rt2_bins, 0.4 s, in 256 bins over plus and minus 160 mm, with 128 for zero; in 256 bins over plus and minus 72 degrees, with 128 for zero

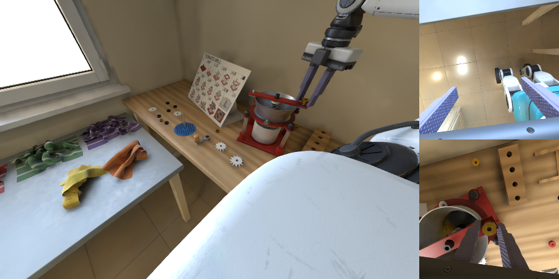R 206 -633 229, 1 0 -100, -93 38 -1, 35. L 257 271 308, 0 0 -100, 0 -100 0, 128. Base. Head -46 43. Camera 128 -59 469, 51 -52 -68, -72 -70 0

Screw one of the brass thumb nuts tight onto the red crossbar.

0 128 128 128 127 128 213 186 128 128 128 128 128 128 0 128 128 128 128 128
